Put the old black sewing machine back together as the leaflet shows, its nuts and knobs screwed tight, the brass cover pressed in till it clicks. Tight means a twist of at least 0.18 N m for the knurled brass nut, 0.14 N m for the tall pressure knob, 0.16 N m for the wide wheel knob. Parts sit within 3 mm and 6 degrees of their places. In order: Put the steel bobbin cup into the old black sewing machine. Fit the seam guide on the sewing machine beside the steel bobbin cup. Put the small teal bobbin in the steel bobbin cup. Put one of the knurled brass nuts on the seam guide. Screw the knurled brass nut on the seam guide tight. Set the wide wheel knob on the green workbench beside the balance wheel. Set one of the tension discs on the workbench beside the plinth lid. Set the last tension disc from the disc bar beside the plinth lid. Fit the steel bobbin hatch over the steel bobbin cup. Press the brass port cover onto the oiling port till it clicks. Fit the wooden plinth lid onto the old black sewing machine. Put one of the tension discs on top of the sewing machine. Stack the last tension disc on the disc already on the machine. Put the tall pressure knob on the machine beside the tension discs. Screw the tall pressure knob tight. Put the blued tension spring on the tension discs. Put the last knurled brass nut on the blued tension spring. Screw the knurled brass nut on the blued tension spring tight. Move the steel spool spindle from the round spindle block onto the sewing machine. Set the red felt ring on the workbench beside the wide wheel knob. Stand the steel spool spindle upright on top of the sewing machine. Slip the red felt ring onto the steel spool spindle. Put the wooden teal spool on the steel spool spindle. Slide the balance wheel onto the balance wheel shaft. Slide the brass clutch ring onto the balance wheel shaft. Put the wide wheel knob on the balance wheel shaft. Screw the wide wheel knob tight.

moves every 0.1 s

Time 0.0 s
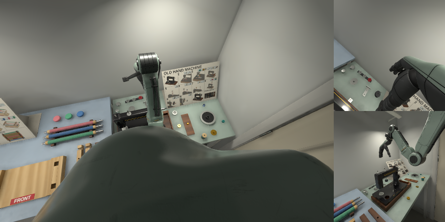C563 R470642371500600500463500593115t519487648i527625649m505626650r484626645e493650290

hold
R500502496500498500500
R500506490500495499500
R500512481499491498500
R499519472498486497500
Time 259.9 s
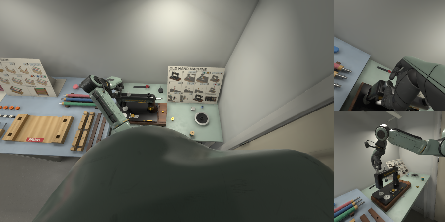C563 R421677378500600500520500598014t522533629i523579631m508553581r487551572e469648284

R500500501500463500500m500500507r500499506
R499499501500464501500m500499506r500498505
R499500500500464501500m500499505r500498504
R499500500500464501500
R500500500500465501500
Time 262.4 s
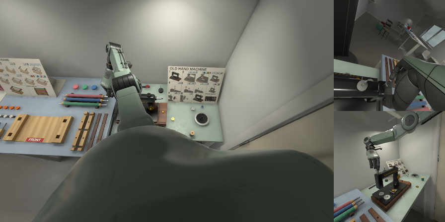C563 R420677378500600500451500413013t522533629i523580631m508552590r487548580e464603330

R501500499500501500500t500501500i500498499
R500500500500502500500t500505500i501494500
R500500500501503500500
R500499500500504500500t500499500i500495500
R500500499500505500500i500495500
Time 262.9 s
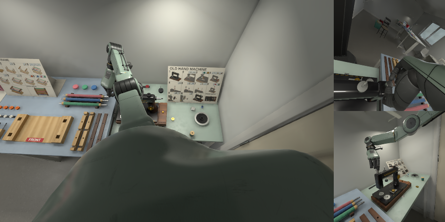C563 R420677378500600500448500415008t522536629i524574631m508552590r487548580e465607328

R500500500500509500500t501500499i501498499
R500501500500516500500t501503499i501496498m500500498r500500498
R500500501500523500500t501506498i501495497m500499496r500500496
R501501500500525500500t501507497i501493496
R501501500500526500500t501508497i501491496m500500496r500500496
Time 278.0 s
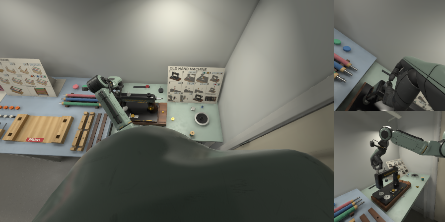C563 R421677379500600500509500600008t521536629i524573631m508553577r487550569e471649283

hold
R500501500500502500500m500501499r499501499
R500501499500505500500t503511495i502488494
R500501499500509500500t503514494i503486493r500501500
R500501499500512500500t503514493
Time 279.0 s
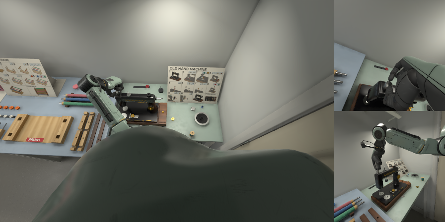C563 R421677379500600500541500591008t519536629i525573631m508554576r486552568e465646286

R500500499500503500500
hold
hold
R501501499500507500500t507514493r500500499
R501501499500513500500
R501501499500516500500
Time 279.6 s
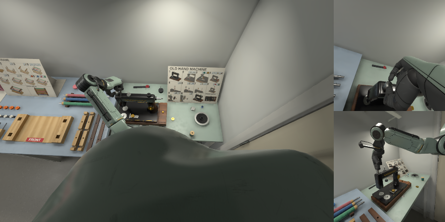C563 R421677379500600500548500588008t519536629i525573631m508554576r486552567e463644287

R500501499500516500500
R499501499500516500500
R499500500500515500500
R499500500500509500500
hold
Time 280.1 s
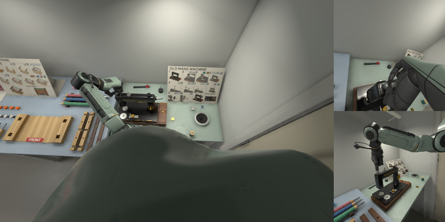C563 R421677378500600501570500571008t519536629i525573631m508554576r486552567e458640291

hold
R499500501499501500500t506511495i501489495
Rt502504499i500496499
Rt500499500i500501500
R499498500
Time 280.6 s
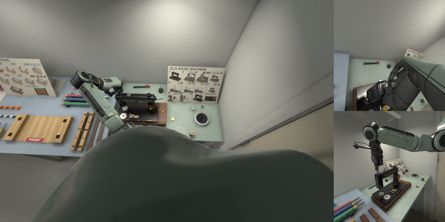C563 R421677378500600500571500570008t520536629i525573631m508554576r486552567e458640292

R501491500t499499500i500501500
R506483501t500498500i500502500
R521478501498501501500t501496500i499505500m500499505r500498505
R537477502497502502500t502496500i498506500m500498509r500497507
R551485503496502502500t502498500i498504499m500498509r500498509
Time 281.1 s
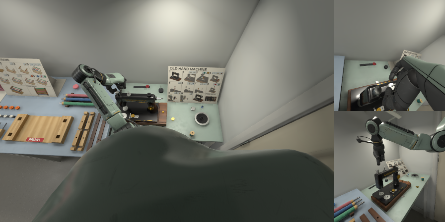C563 R427669379499600498572502570013t520533629i525577631m508553579r487550570e462641293

R559495503495502502500m500500507r500499507
R561504503495503502500m500500505r500500505
R560508504495503502500
R559511504496502502500t501500500
R559513503497502501500
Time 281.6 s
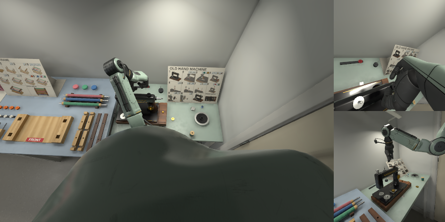C563 R462669381493599489575512565015t522532629i523580630m508552589r487549579e478646293

R559515503497503501500
R559516503497503501500
R558517503498502501500
R557519503499502500500
R557520504500503499500
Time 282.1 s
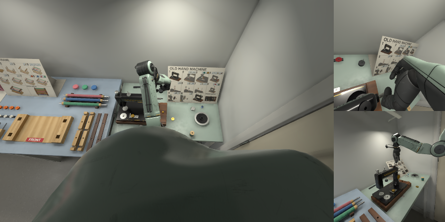C563 R495679382490598485577518561015t522532629i523580630m508552589r487549579e492650291

R556522503501504498500
R555523503502504498500
R555524503503504497500
R555525503503504497500
R554526503503504497500
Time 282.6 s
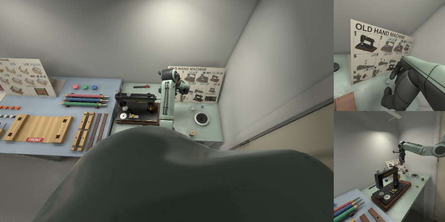C563 R526692385491599488582514556015t522532629i523580630m508552589r487549579e502651288

R553527503503504496500
R553529503504504496500
R552530503504504496500
R550531503504504496500
R549533503504504497500
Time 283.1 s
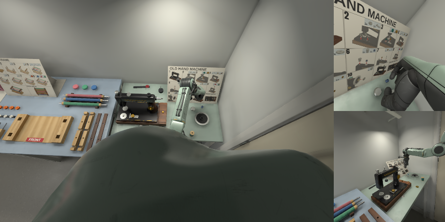C563 R556708386496600493586507550015t522532629i523580630m508552589r487549579e511650288

R546535503504503497500
R539537503504502496500
R531538502504502497500
R521536502503502498500
R512532502502501498500
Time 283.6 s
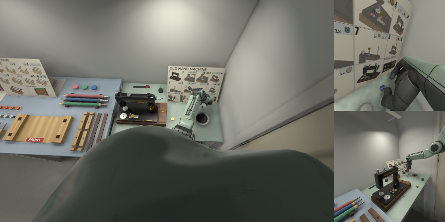C563 R576729388499600498589502546015t522532629i523580630m508552589r487549579e520646295

R505523501
R500514501
R498506501
hold
hold
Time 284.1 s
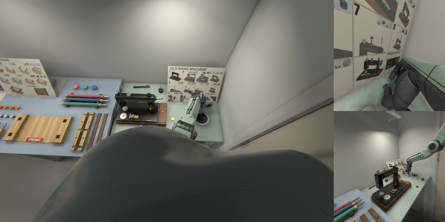C563 R577736388500600499589500546015t522532629i523580630m508552589r487549579e522643298

hold
hold
R501504500t500502500i500498500
R502508499t500504500
R501509498501500500500t500504499i500497499
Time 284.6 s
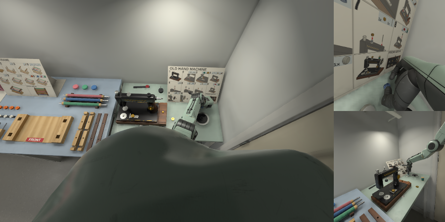C563 R578738388500600499589500546012t522535629i523579630m508552589r487549579e522642299

R500507500t500500499i500499500
R500504500t500502500i500498500
Rt500503499i501496499m500500499r500500499
Rt500499500i500499500m500500501r500500501
Rt500499500
Rt500502499i500497499m500500497r500500498
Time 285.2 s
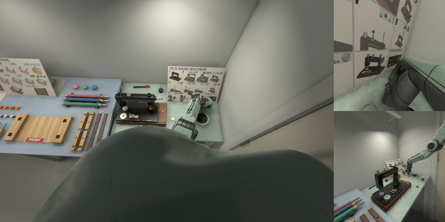C563 R578740388500600500589500546009t522536628i524576630m508552590r487549580e523642300

Rt500502501i500497501m500501500r500499500
Rt500504501i501496501
Ri501496501r500500501
Rt500503500i501495500
Rt500503500i500495500
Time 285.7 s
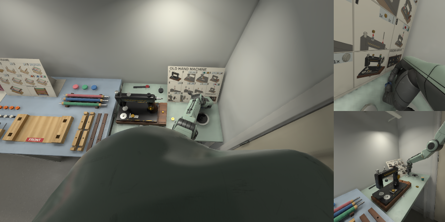C563 R578740388500600500589500546002t522540629i525570631m508553589r487548579e523642300

Rt500500499i500499499
Rt500502498i500497498m500500498r500500498
Rt501505497i501496497m500499496r500500496
Ri501495497
R500498500t501503498i501497498m500500496r500500497
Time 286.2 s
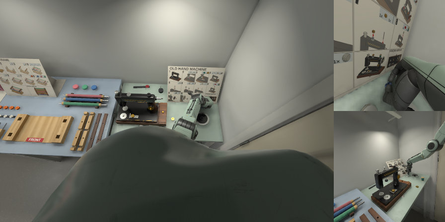C563 R577740388500600500589500546002t522539629i525569630m508552586r487549576e523642300

R500492500t500502499i500499499m500500496r500500497
R499485500m500500496r500500497
R493478501502499499500m500500497r500501497
R487473502504499499500t501503499i500497500m500501498
R483471502506499499500t501504498r500501499
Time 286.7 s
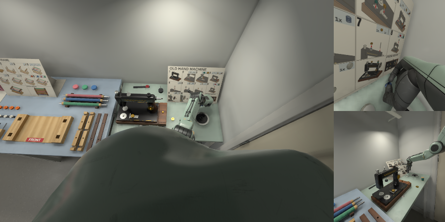C563 R575730388501600503588497547003t522539629i524570630m508553581r487549571e518647292

R474470504508499498500t501505498i501496498m500501498r500501498
R465469506509499497500i501495498m500501497
R458467507509499498500t501506497i501495497r500501498
R452468507509500498500m500500498r500501498
R448469507508501499500
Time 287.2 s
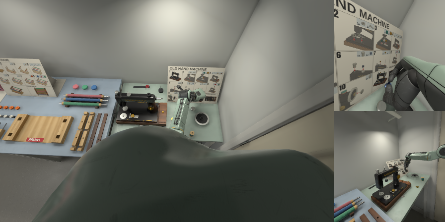C563 R555713392505598520587486547003t522539629i524569631m508554577r486551569e507655279

R446471507506501499500m500500499
R446472507505501499500m500500499
R445473506505500500500
R445473505504499500500
R445472503503499500500
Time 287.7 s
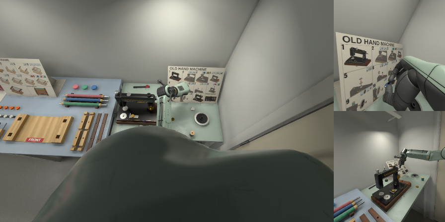C563 R525697395507595530587480544003t522539629i524569631m508554576r486551568e499656275

R445472502503498500500
R445472501503497499500
R445472499502496499500
R445471498501495500500
R445472496499494499500
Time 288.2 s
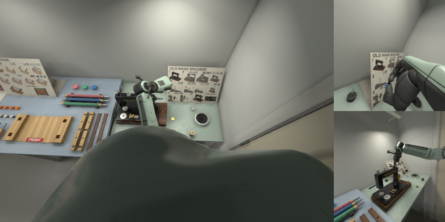C563 R498683394507594535585476547003t522539629i524569631m508554576r486551568e491656275

R445472493496493499500
R446473490494492499500
R446474488492491499500
R446476485489490500500
R445477483487489501500
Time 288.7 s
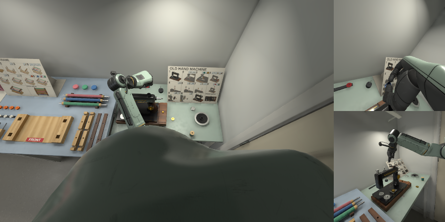C563 R466667387505597524575481563003t522539629i524569631m508554576r486551568e480652281

R446483483485488501500
R447490482484488501500
R457502485487491502500
R471514490491493502500
R485516495495496501500
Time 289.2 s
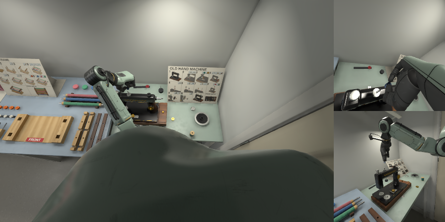C563 R441665377501600502562498578003t522539629i524569631m508554576r486551568e470647287

R496511498498499501500
R500506500t501505498i501496498r500501499
Rt500503499i500497499m500500501r499500500
Ri500498499m500500502r500499502
Rt501503499m500499503r500499503
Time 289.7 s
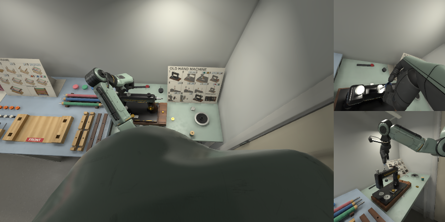C563 R440668377500600500562500579003t522539629i524569631m508554577r486551568e470647287

Rm500499503
R500500500r500499502
hold
hold
hold
R499502501500500502500
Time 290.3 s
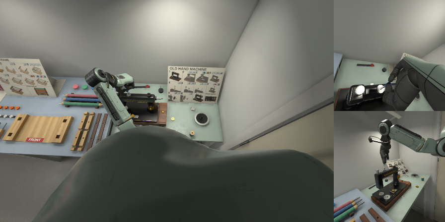C563 R440668377500600500562500579002t522540629i524569631m508553580r486550571e470647287

R499504502500500503500
R500505502
R500505501501500501500
R500505500
R500505500
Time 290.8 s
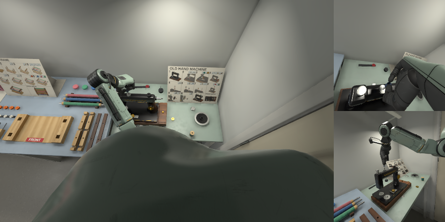C563 R439671378497600501562502579002t523540629i524569631m508553580r486550571e471648286

R500506500
R500506500t500503499i501497499m500500501
R500506500
R500505500
R500505500
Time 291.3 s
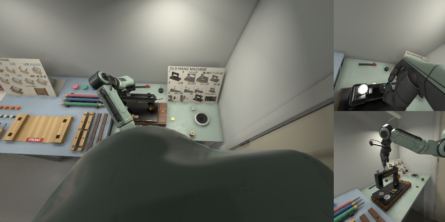C563 R439674378497600500561502579002t522540629i525569631m508553581r486550571e471649285

R500505499
R500506500
R500506500
R500505500
R500505500
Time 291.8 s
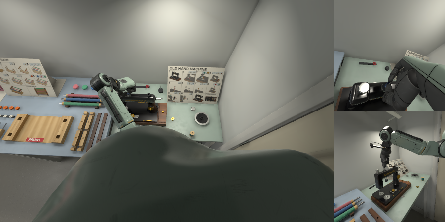C563 R439677378497600500562502579002t522540629i525569631m508553581r486550571e472649284

R500504500
R500502500
hold
hold
Rt500502499i500498499
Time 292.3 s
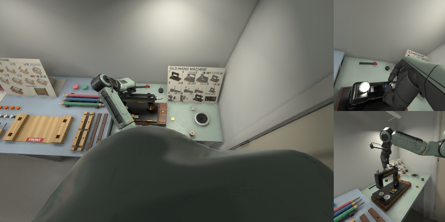C563 R439678378497600501561502579002t522540629i525569631m508553581r486550571e472649284

R500500500500501500500t500501500i500499500
Rt500499500i500501500
R500498500500499500500
R500491500t500498500i500502500
R503483500t500496500i499506500m500500504r500499503
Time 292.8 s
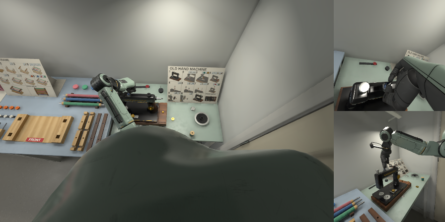C563 R440677378497600501561502579004t522539629i525570631m508553581r486550571e472649284

R515478497501498499500t500493500i498509500m500500506r500499506
R530479494502496497500t500494500i498508500m500500506r500499506
R544490490503493495500t500497500m500500504r500500504
R553503488503492493500m500500503r500500502
R555511487501492491500r500500502
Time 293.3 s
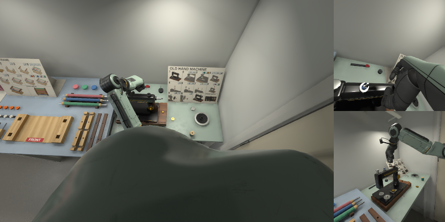C563 R458670374503600505553494584015t522532629i523580631m508552588r486549578e481654277

R554514487499493490500
R552516487497494488500
R551518486494495486500
R550522486491497486500
R548526486490498488500
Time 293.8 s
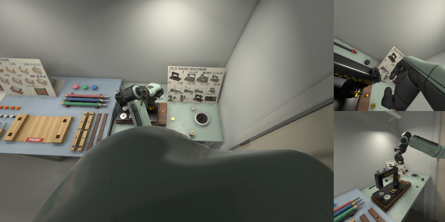C563 R488679366525597497542492590015t522532629i523580631m508553589r486548580e492659264

R544532487489499493500
R539540489490499498500
R533547492494499504500
R527551493498499509500
R522554494503500513500
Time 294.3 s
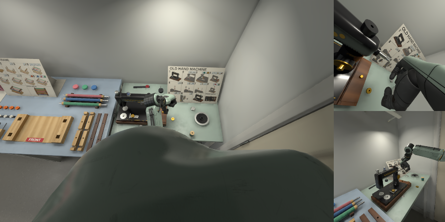C563 R509702360524596484539506592015t522532629i523580631m508553589r486548580e498660256

R518556495507500515500
R514555496510500514500
R510552498511501512500
R506543499509502508500
R502532500505501504500
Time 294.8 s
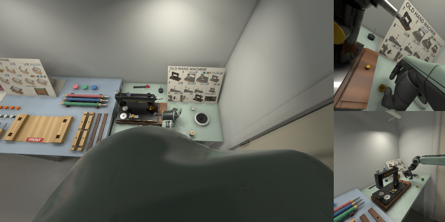C563 R515729359503600496539503592015t522532629i523580631m508553589r486548580e499661247

R500520501503500502500
R499510501
R499504500
hold
hold
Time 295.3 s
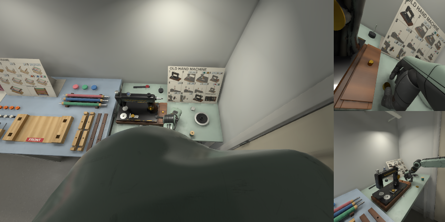C563 R515737360500600499539501592015t522532629i523580631m508553589r486548580e499661247

hold
hold
R500504500
R501508500500501500500
R501508500
R500506500
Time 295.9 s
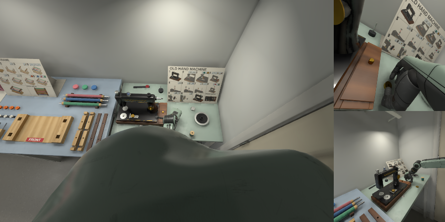C563 R515740360500600500540500592015t522532629i523580631m508553589r486548580e499661247

R499504500
hold
R500500499
hold
hold
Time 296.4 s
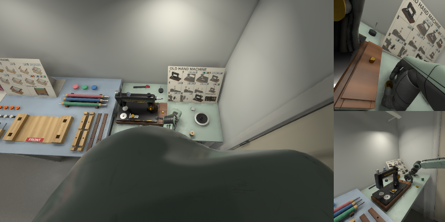C563 R515741359500600500540500592015t522532629i523580631m508553589r486548580e499661247

hold
Rt500504500i500496500
Rt500505500i501494500
hold
Ri501494500
Rt500497499i500499499
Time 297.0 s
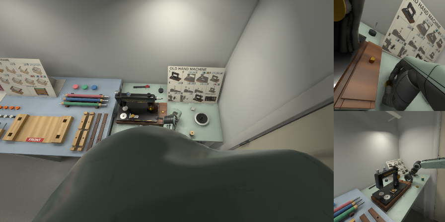C563 R515741359500600500540500592008t522536629i524574631m508553589r486548580e499661247

Rt500500498i500497498m500500499r500500499
Rt501504497i501496497m500500496r500500496
Rt501507498i501493497
Rm500500496r500500496
Ri501492497m500500496r500500497
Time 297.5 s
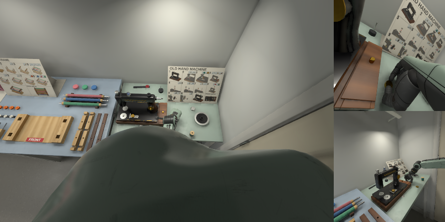C563 R515740359500600500540500592008t522536629i524573630m508553584r486549575e499661247

R500496500m500500496r500500497
R500490500m500500496r500501497
R499479503502497499500
R498467508504492498500t500507497m500500496r500501497
R497459514507486495500
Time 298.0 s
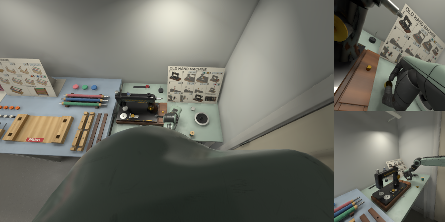C563 R515729362502600504532495595008t522536629i524573631m508553578r486550570e499661245

R495456519510480492500m500501497r500501497
R494457522512476490500
R493460523513476487500
R492463522513477485500r500501499
R490465520512478483500
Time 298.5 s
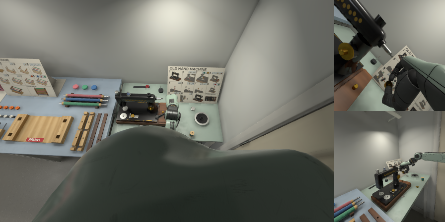C563 R511706375519593531485471595009t522536629i524573631m508554576r486551568e499661244

R489466519510478481500
R486466517509479478500
R483466515507479477500
R477465513503479478500
R470464510498478480500
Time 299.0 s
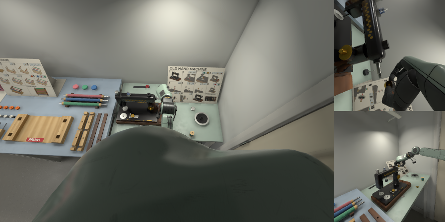C563 R502686384537576553438478575009t522536629i524573631m508554576r486552567e499661248

R461465507493478483500
R455468504488479488500
R455472501484481493500
R456476498482482497500
R454479497480482501500
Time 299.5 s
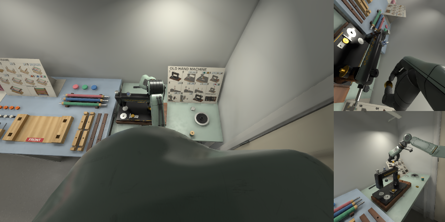C563 R477670385531583547412506547009t522536629i524573631m508554576r486552567e497658268

R451481496478482503500
R449482495477481505500
R448485494476480507500
R449490493476480508500
R453496493477481510500
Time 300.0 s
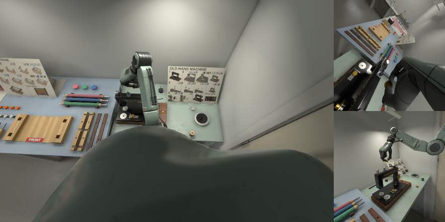C563 R448664380509598516401508507009t522536629i524573631m508554576r486552567e489646297

R463504493481485509500
R476512495487490507500
R488514497493495504500
R496510498
R499505499
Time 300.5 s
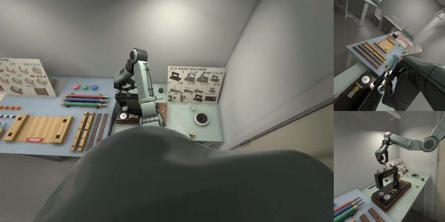C563 R438669377500600501400500493009t522536629i524573631m508554576r486552567e486640305

hold
hold
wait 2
R501501500499500500500
R501503501498500499500
R500504501498500498500
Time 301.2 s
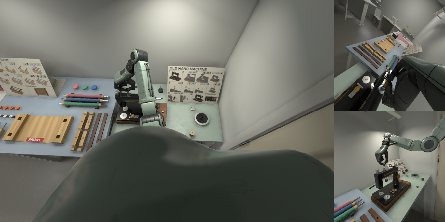C563 R439670378501600499400501493009t522536629i524573631m508554576r486552567e486640306

R500505501
R500506500
R500506500
R500505500
R500505500
